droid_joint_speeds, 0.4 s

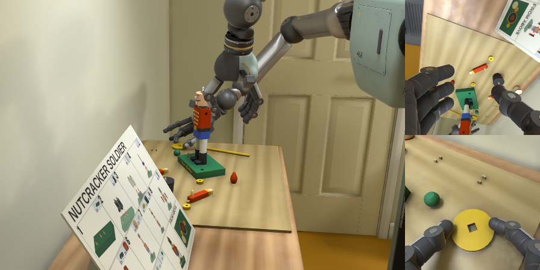R joints 62 74 -108 91 9 8 165, 602 -393 27, 72 42 -55, 50 -87 0, 42, tips 0 -33 145, 23 89 139, 0 27 146, -23 94 136. L joints 130 43 -120 110 -64 30 -17, 516 178 302, 3 -24 -97, 100 9 1, 45, tips 0 33 145, 23 -30 146, 0 -30 146, -23 -30 146. Torso joints 775. Base. Camera 668 1179 590, -8 -94 -32, -100 8 2

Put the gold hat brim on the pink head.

[0.00, 0.01, 0.00, 0.01, -0.01, 0.00, 0.00, 0.72, 0.000, 0.002, 0.000, 0.000, 0.033, -0.024, 0.000, 0.003, 0.003, 0.000, 0.022, -0.020, 0.00, 0.00, 0.00, 0.00, 0.00, 0.00, 0.00, 0.64, 0.000, 0.000, 0.000, 0.000, 0.000, 0.000, 0.000, 0.000, 0.000, 0.000, 0.000, 0.000, 0.000, 0.000, 0.000, 0.000]
